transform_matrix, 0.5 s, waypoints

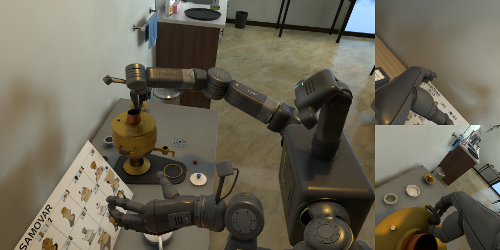R 659 -311 286, 0 0 -100, 16 -99 0, 27, tips 15 26 124, 24 68 125, 6 68 126, -10 42 56, -22 42 51. L 491 242 465, 73 -64 -24, -66 -75 -1, 96, tips 15 12 123, 21 -106 124, 4 -106 125, -13 -107 122, -28 -104 102. Base. Camera 362 611 921, 8 -80 -60, -99 -14 6
right matrix: 0.986 0.164 0.001 0.659 0.164 -0.986 -0.003 -0.311 0.000 0.003 -1.000 0.286; gripper: 0.027; thumb: 0.015 0.026 0.124; index: 0.024 0.068 0.125; middle: 0.006 0.068 0.126; ring: -0.010 0.042 0.056; little: -0.022 0.042 0.051
left matrix: 0.175 -0.657 0.733 0.491 -0.160 -0.754 -0.637 0.242 0.972 -0.006 -0.237 0.465; gripper: 0.096; thumb: 0.015 0.012 0.123; index: 0.021 -0.106 0.124; middle: 0.004 -0.106 0.125; ring: -0.013 -0.107 0.122; little: -0.028 -0.104 0.102
base: 0.000 0.000 0.000

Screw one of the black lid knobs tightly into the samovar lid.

right matrix: 0.321 0.947 -0.005 0.659 0.947 -0.321 0.000 -0.311 -0.001 -0.005 -1.000 0.286; gripper: 0.033; thumb: 0.015 0.023 0.124; index: 0.024 0.071 0.125; middle: 0.006 0.071 0.126; ring: -0.010 0.041 0.062; little: -0.022 0.040 0.056
left matrix: 0.175 -0.657 0.734 0.491 -0.159 -0.754 -0.637 0.242 0.972 -0.005 -0.237 0.465
